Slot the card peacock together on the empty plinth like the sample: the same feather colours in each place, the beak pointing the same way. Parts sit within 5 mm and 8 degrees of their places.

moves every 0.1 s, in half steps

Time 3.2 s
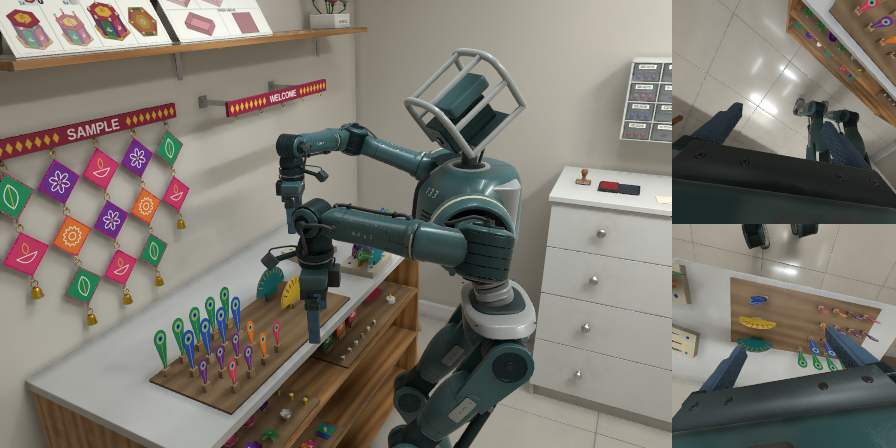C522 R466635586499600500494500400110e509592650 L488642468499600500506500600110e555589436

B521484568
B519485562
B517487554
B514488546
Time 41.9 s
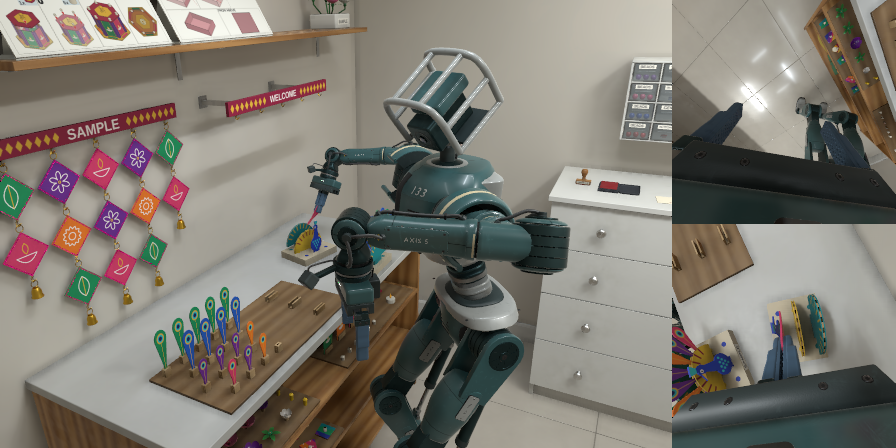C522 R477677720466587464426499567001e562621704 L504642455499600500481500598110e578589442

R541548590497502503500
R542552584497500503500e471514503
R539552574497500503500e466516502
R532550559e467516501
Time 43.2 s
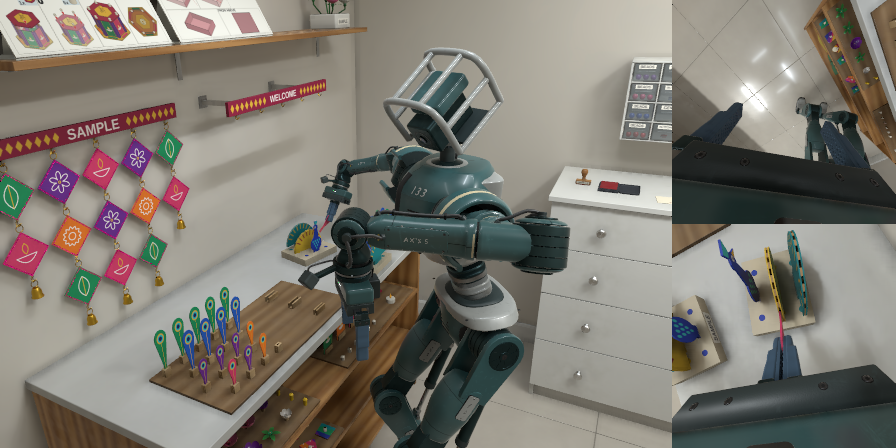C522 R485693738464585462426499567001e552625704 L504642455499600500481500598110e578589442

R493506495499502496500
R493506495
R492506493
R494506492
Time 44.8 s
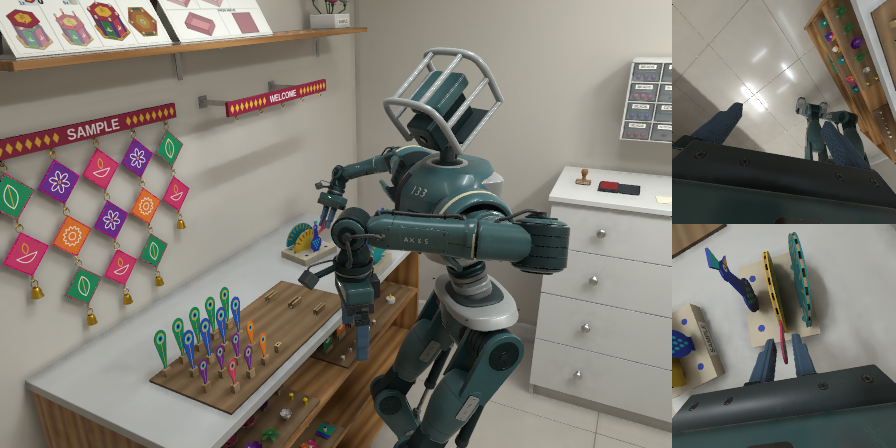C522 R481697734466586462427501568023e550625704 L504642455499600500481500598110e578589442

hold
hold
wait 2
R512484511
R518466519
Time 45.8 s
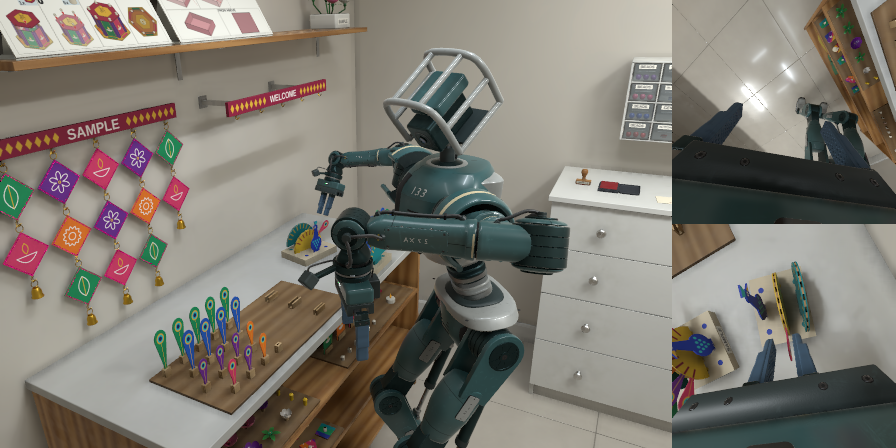C522 R479681730470589467427500568024e555622704 L504642455500600500481500598110e578589442

R467444424517500483500e517488499
R477466411521500481500
R489490403524500478500
R497508400525500477500
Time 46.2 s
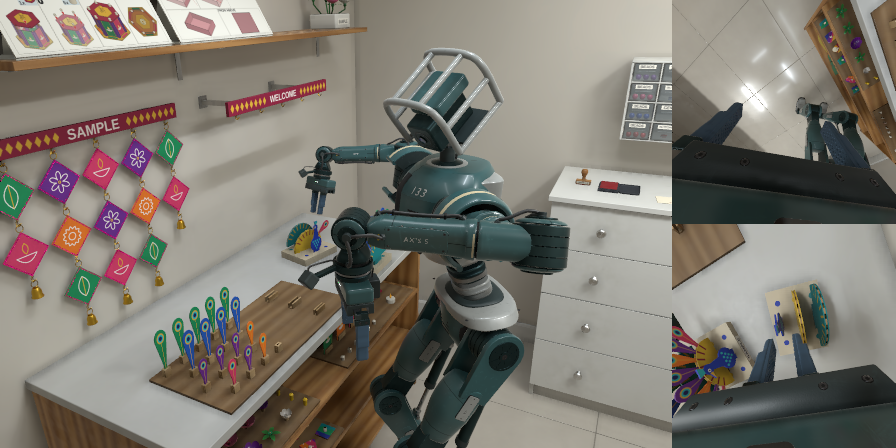C522 R475676712483597482427500568024e558618704 L504642455499600500481500598110e578589442

R497516397527500476500
R494516403524500476500
R493512424519500479500
R494506448514500486500
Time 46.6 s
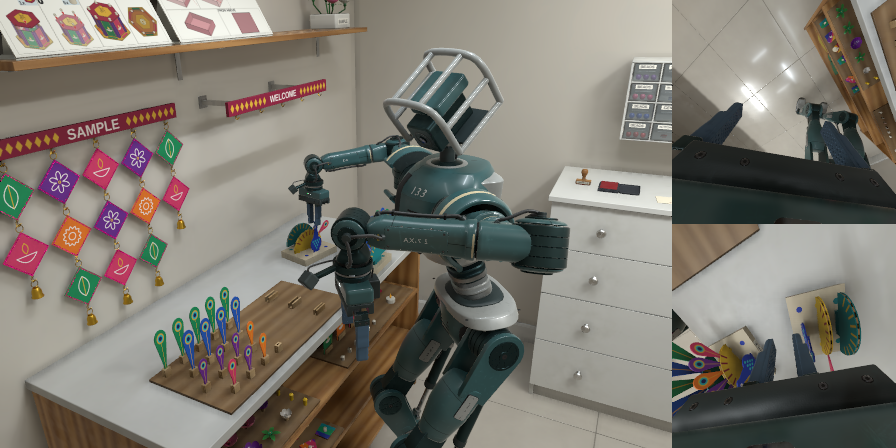C522 R473679694498600498427500568024e550615705 L504642455500600500481500598110e578589442

R496502473
hold
hold
hold
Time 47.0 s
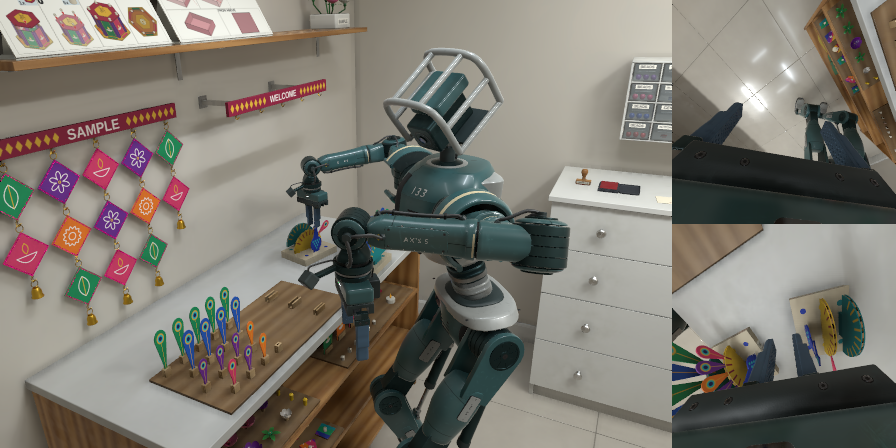C522 R473679692500600500427500568024e547615705 L504642455499600500481500598110e578589442

B499502501
B496508505
R502500499 B492516510
B489524514
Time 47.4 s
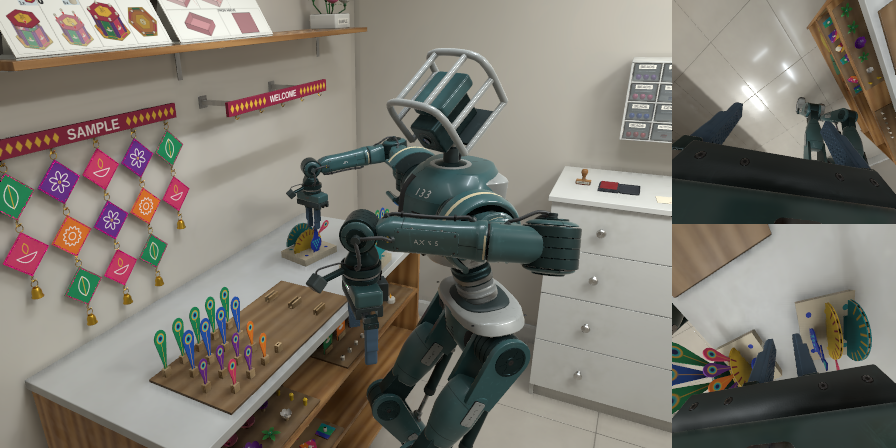C522 R474679686500600500425500567024e548615702 L509642450500600500479500598110e582589439

B487529517
B486531519
B486530519
B487527516
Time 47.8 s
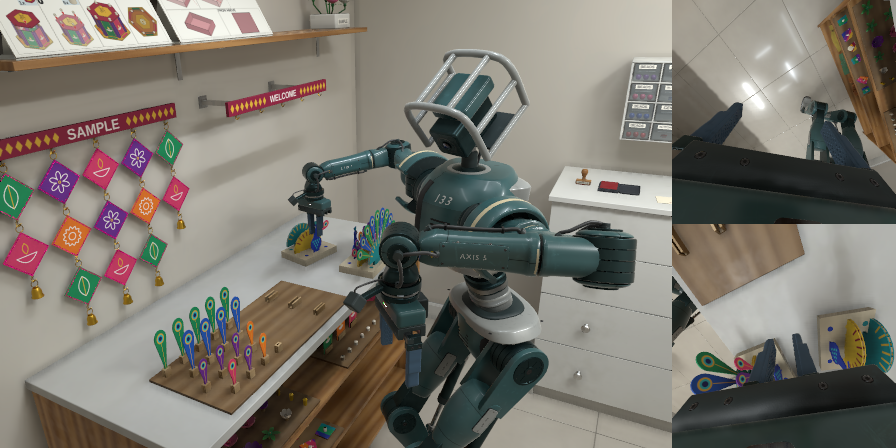C522 R476679669500600500422500563024e549615689 L524642436499600500474500597110e597589429

B491520512
B495511507
B502502504
B514493508
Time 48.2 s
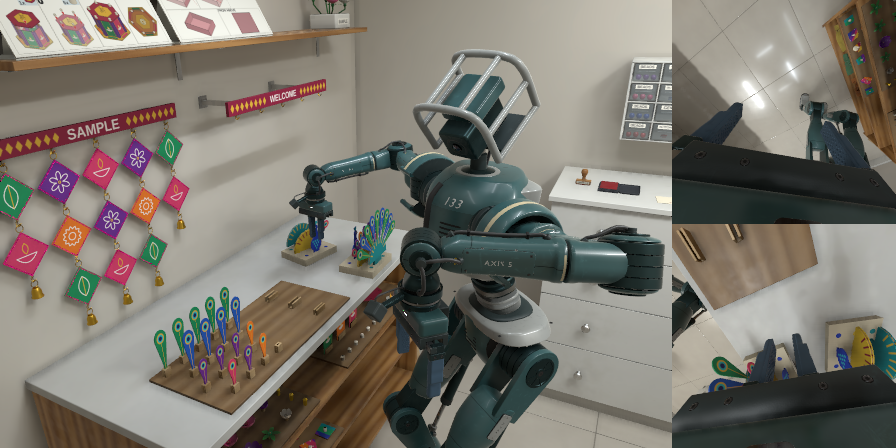C522 R476678663500600500421500561024e550615683 L529642431499600500472500596110e604589424

B529487517
B540483525
B543482527
B538485523
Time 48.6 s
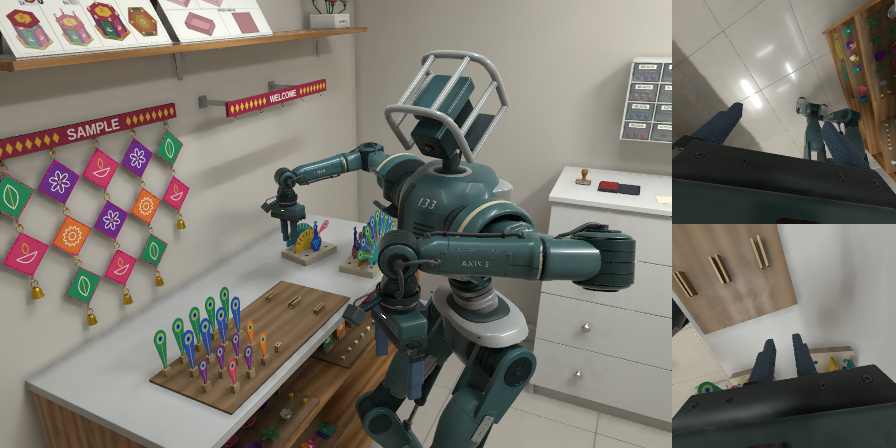C522 R455679658500600500417500556024e526615683 L521642429499600500467500594110e597589427

B525490515
hold
hold
hold
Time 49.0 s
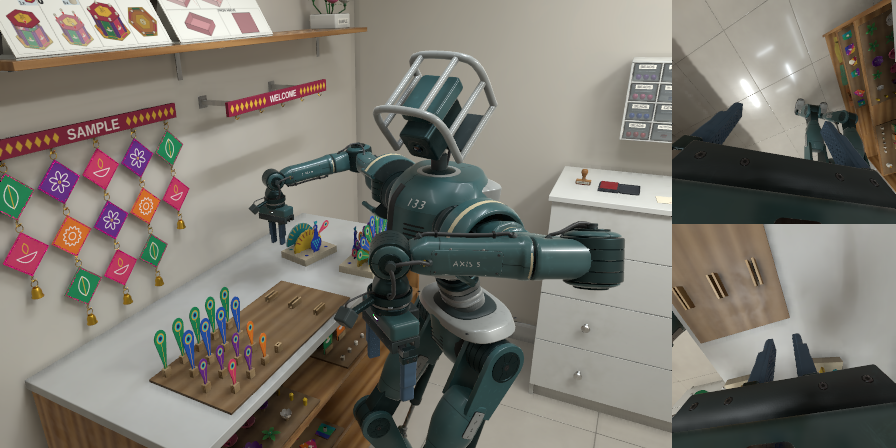C522 R445679655500600500416500554024e516615682 L518642428500600500464500593110e593589428

hold
hold
hold
hold
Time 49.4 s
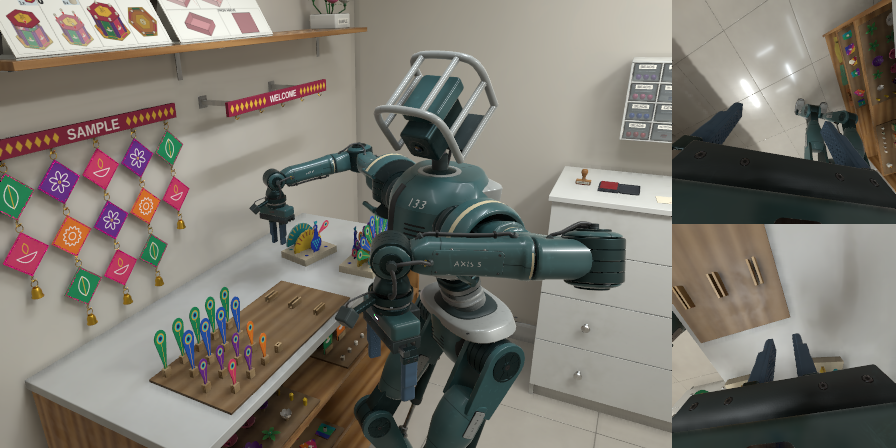C522 R446679655500600500416500554024e516615682 L518642428499600500464500593110e593589428

R497502474502500499500
R495504445505500496500
R492504417509498495500
R491504399509498495500
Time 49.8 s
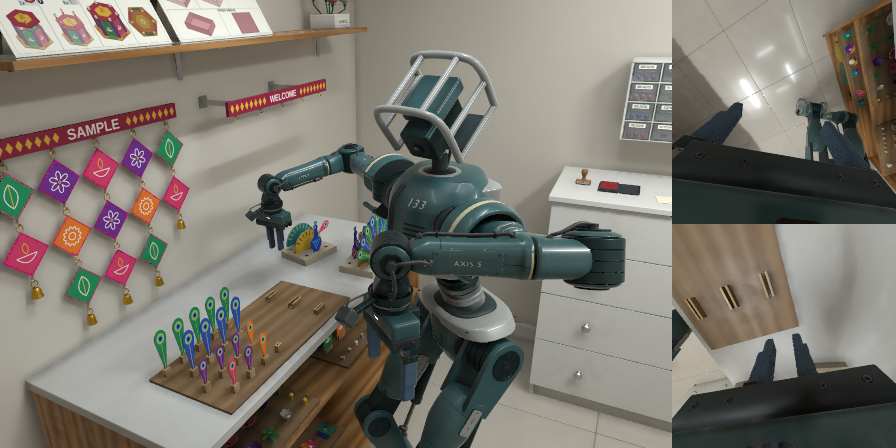C522 R444679643502600504415500553024e510615680 L518642428499600500464500593110e593589428

R489504391509498495500
R488506389509498495500
R488506389509498495500
R488506389509498495500
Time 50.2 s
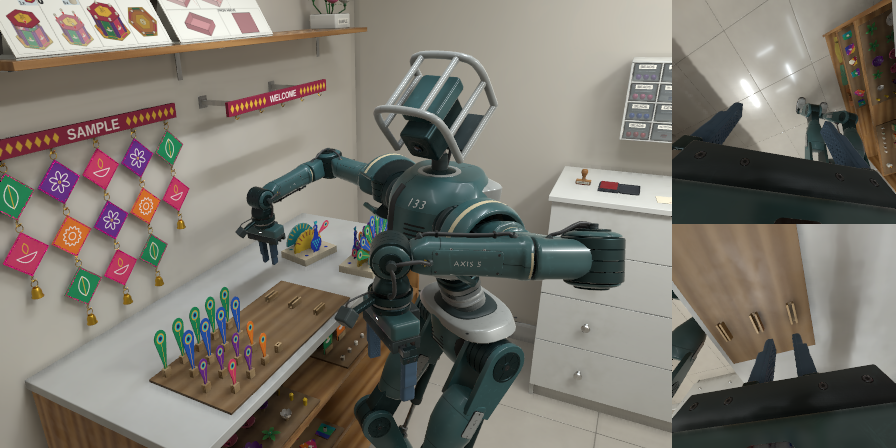C522 R442680619506599511415499552024e491616671 L518642428499600500464500593110e593589428

R488504389509498495500e407502429
R488506389508498494500e411502418
R487504388508498494500e417498413
R488506389508498494500e424506402
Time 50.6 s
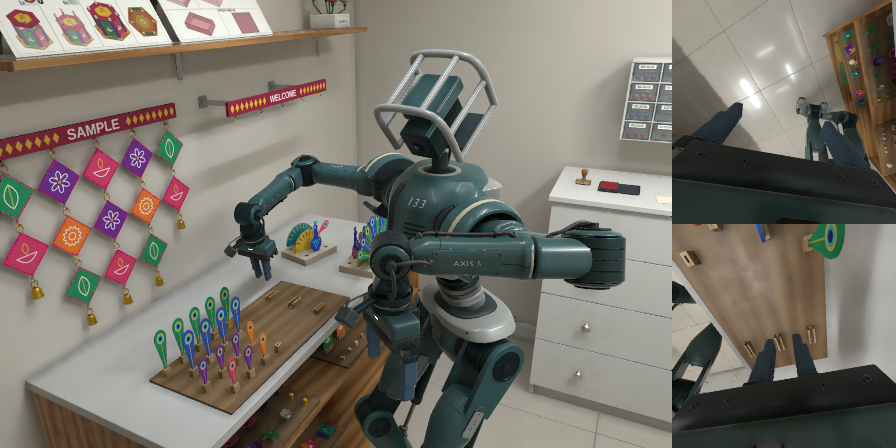C522 R440682596510598517414499551024e472617654 L518642428500600500464500593110e593589428

R484504390509498495500e432506396
R482504389509498495500
R481504390509498495500
R478502389509498495500
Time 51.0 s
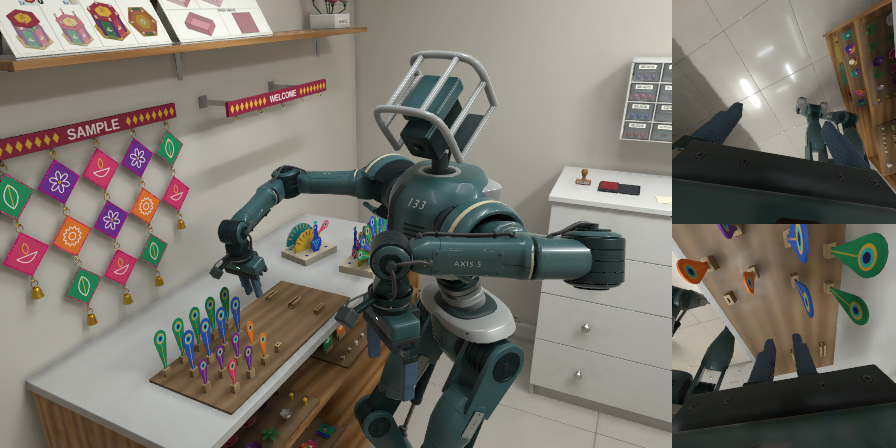C522 R436682575513596524413499550024e460618631 L518642428499600500464500593110e593589428

R477504391511498494500
R472504392511498494500
R470502396512498493500
R472504410511498494500
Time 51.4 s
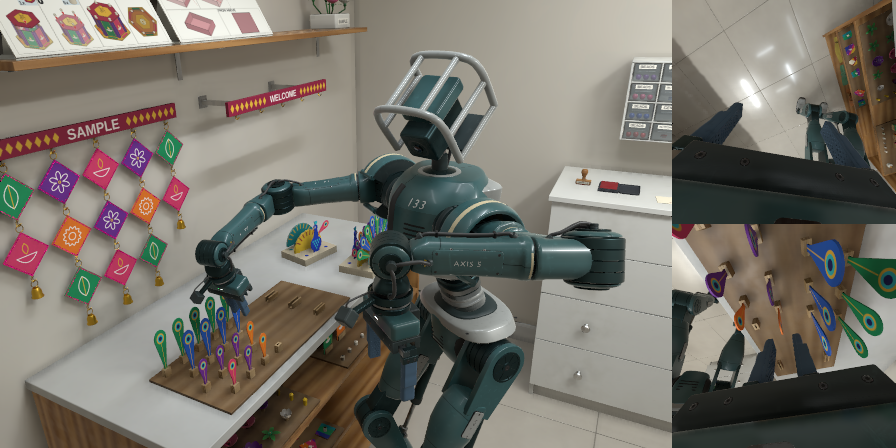C522 R430682550518593533413499549024e456620602 L518642428499600500464500593110e593589428

R478514438507498497500
R487524467504498499500
R493518488
R497508497
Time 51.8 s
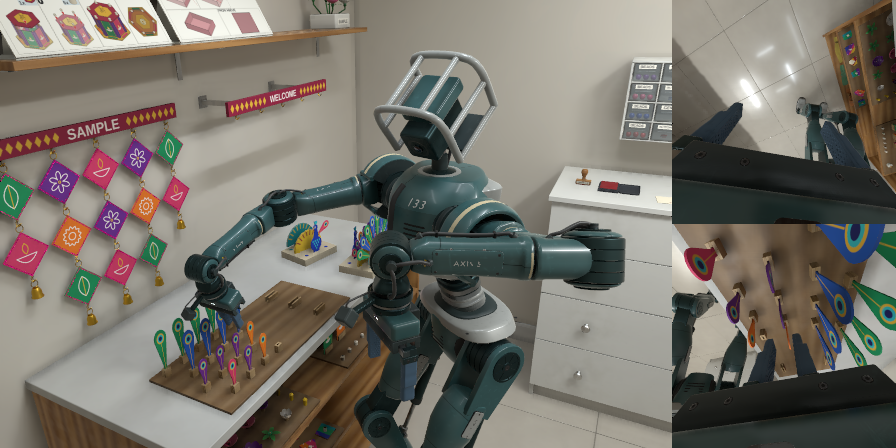C522 R428686544519591536412499548024e458623586 L518642428499600500464500593110e593589428

hold
hold
hold
R498526501
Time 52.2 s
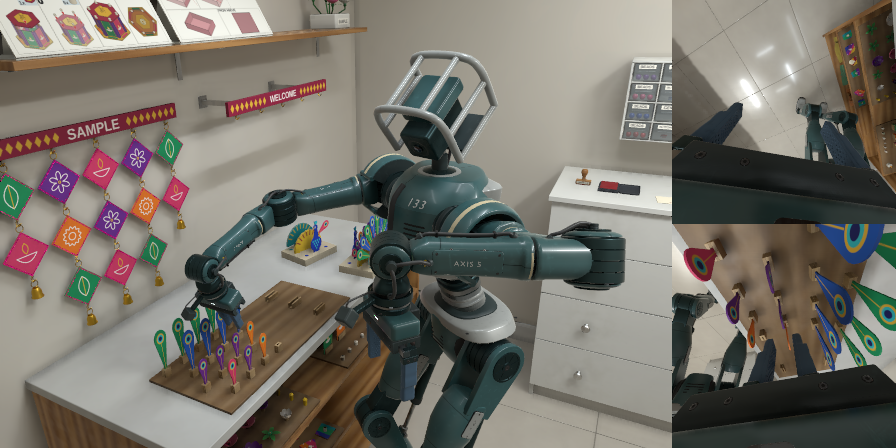C522 R428686544518592536412499548024e458623587 L518642428499600500464500593110e593589428

R498550504500502497500
R498560504
R498554501500500500500
R502540499
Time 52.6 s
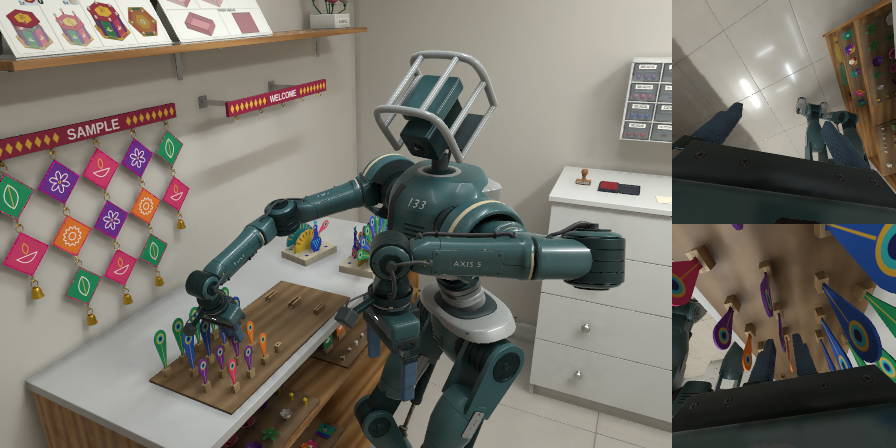C522 R428698544519591536413499549024e460629584 L518642428499600500464500593110e593589428

R502524499
R498512501
hold
R500502500
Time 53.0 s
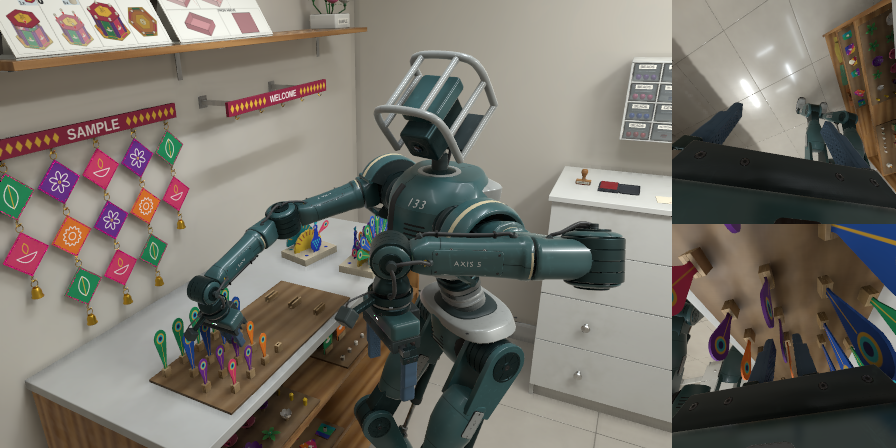C522 R428700544519591536413499549024e460631583 L518642428499600500464500593110e593589428

R500500500500500500476
hold
hold
hold
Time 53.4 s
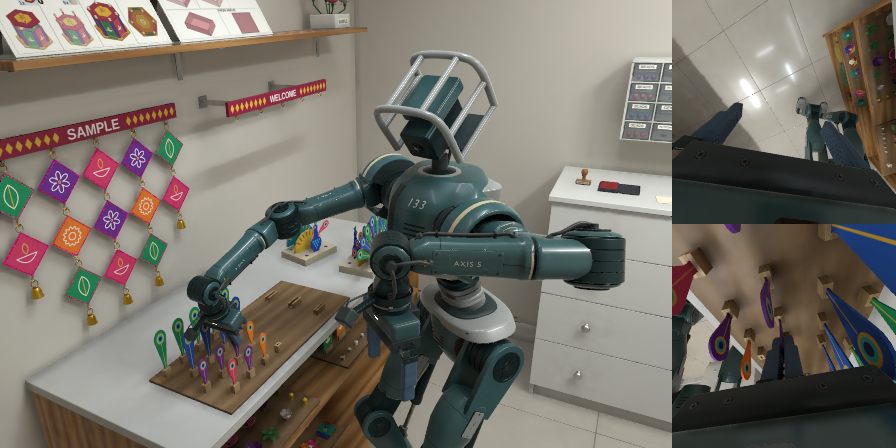C522 R428700544519591536413499549002e460631583 L518642428499600500464500593110e593589428

hold
hold
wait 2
R498476501
R500450503
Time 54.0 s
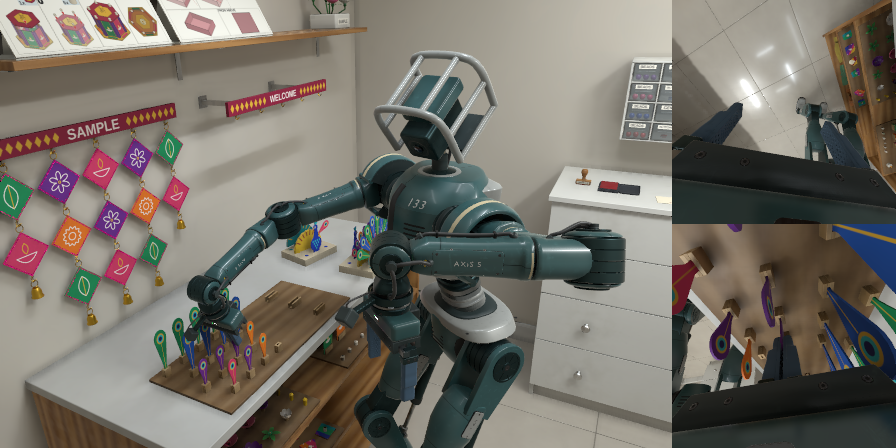C522 R428700544520591536413500549001e460630584 L518642428499600500464500593110e593589428

R502438512498500501500
R505444529497502503500
R515462560492504506500
R522480588489504509500
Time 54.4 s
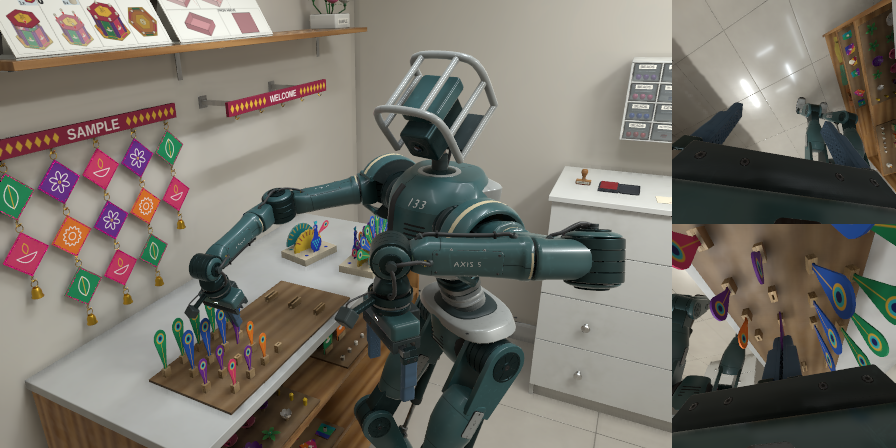C522 R428688548518592534413499549001e456623597 L518642428499600500464500593110e593589428

R527490604489504509500
R528490608488506507500
R527490607489506506500
R525490608489506506500
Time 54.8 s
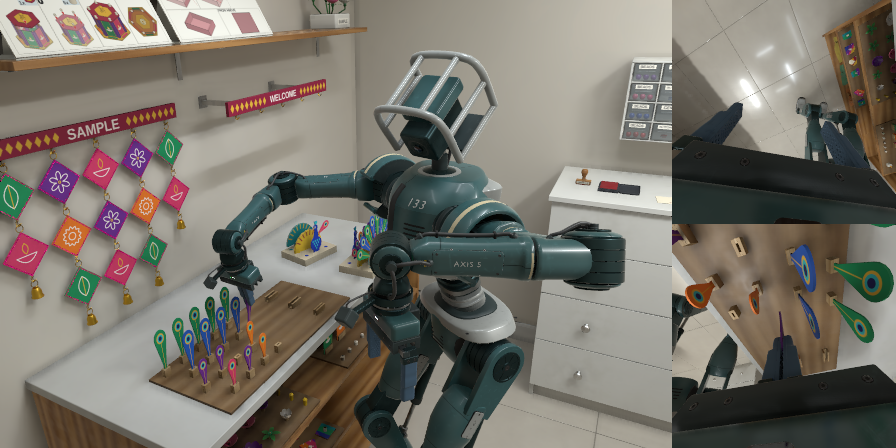C522 R434686573513596524415498553001e459621627 L518642428499600500464500593110e593589428

R526490610491504508500
R528490608491504508500
R527488607492504506500
R525488605491504505500
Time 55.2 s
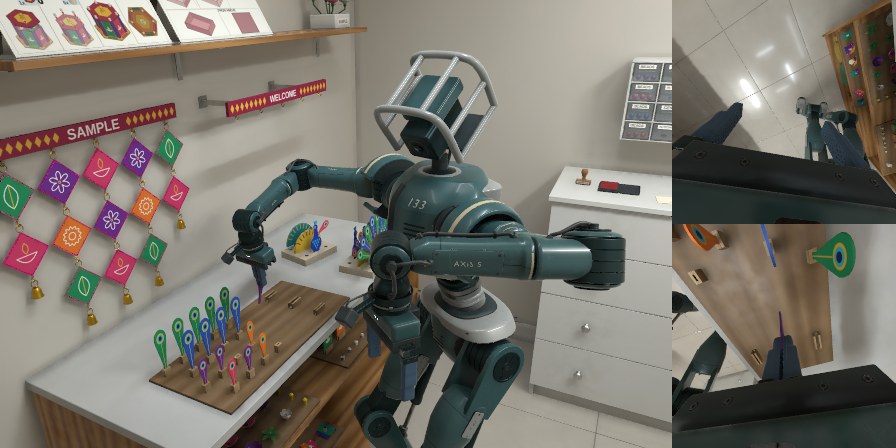C522 R440684595508598517417497555001e471619652 L518642428499600500464500593110e593589428

R525488608491504505500
R525490608492504506500
R525488608492504506500
R525488608492504506500
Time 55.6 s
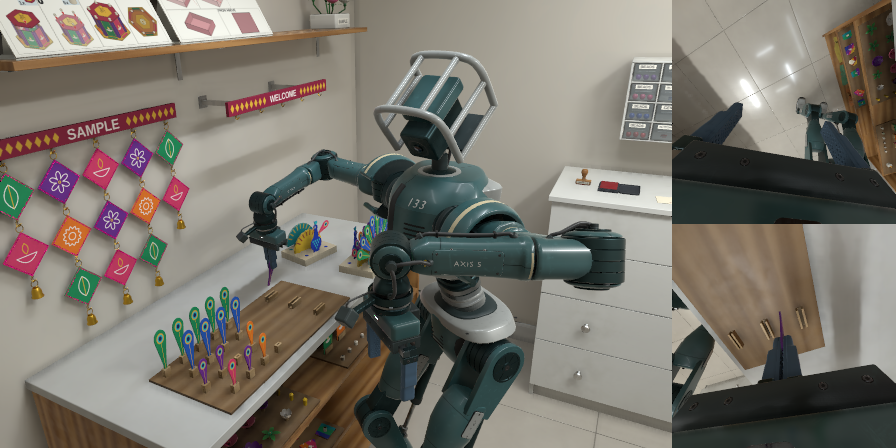C522 R445681618504599510418497558001e490617671 L518642428499600500464500593110e593589428

R525488608492504506500
R526488610494502505500
R525488608494502505500e604498534 Le500500500
R525488608491504505500e601504527
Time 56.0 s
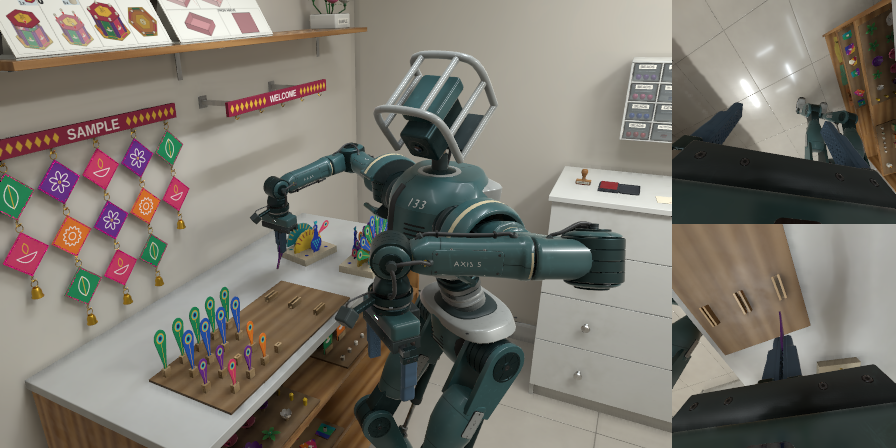C522 R450679641500600505420497560001e513615681 L518642428499600500464500593110e593589428

R527490607491504505500
R528490608494504505500
R528490608494504505500
R528492608492504506500e568504502
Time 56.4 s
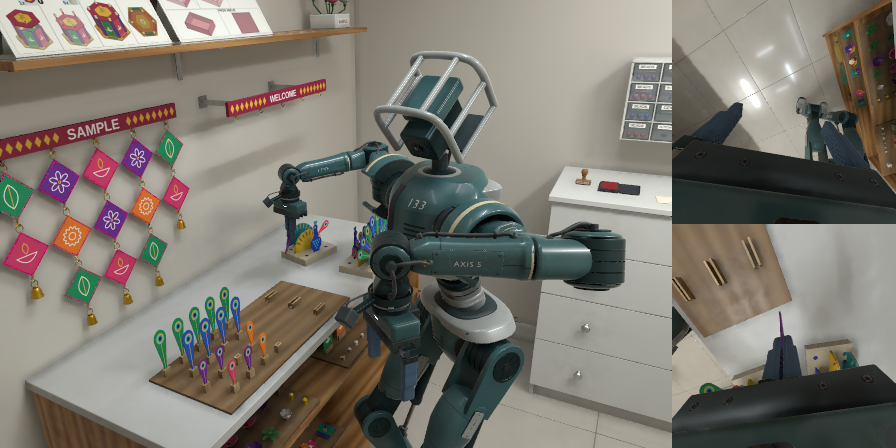C522 R456676664496600498422498562001e531615683 L518642428499600500464500593110e593589428

R529494607492502506500e559510497
R531496609492502506500e549508497
R531498606494502505500e537508496
R533500605494504505500
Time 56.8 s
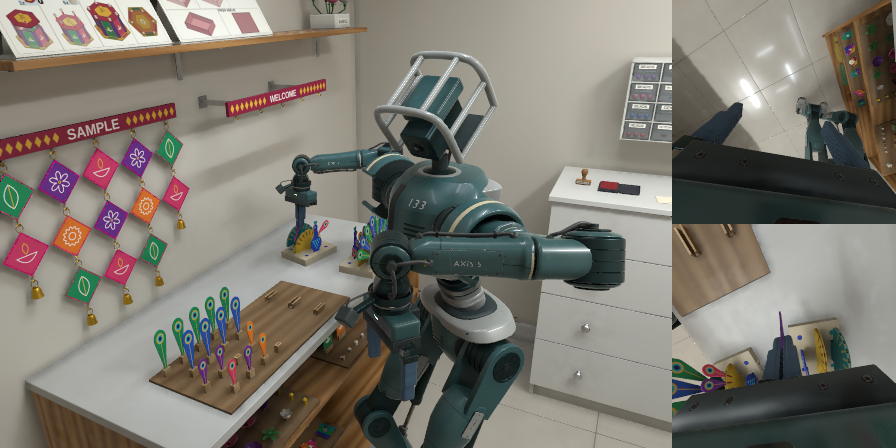C522 R462676687491599493423498564001e542617683 L518642428499600500464500593110e593589428

R534502606492504506500
R537504606492504506500
R538506605494502505500e502512499
R541510603494502505500e493514501
